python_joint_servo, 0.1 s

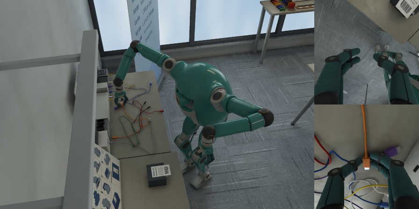R joints 76 103 -91 108 91 -52 40, 370 -496 768, 0 -4 -100, 96 -29 1, 18, tips 0 -19 145, 12 16 147, -12 17 147. L joints 84 115 -60 122 -68 82 -60, 361 404 986, 1 -5 -100, 1 -100 5, 30, tips 0 24 145, 12 -23 146, -12 -23 146. Torso joints 430. Base. Camera 1098 1029 2312, -42 -59 -69, -79 61 -5
right.servo_j([1.323, 1.791, -1.585, 1.879, 1.587, -0.909, 0.697])
right.gripper.move(0.018)
right.move_thumb(0.000, -0.019, 0.145)
right.move_index(0.012, 0.016, 0.147)
right.move_middle(-0.012, 0.017, 0.147)
left.servo_j([1.464, 2.009, -1.054, 2.125, -1.194, 1.432, -1.044])
left.gripper.move(0.030)
left.move_thumb(0.000, 0.024, 0.145)
left.move_index(0.012, -0.023, 0.146)
left.move_middle(-0.012, -0.023, 0.146)
torso.move(0.430)
base.move(0.000, 0.000, 0.000)

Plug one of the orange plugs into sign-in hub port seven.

right.gripper.move(0.010)
right.move_thumb(0.000, -0.015, 0.145)
right.move_index(0.012, 0.011, 0.147)
right.move_middle(-0.012, 0.012, 0.147)
left.move_middle(-0.012, -0.024, 0.146)
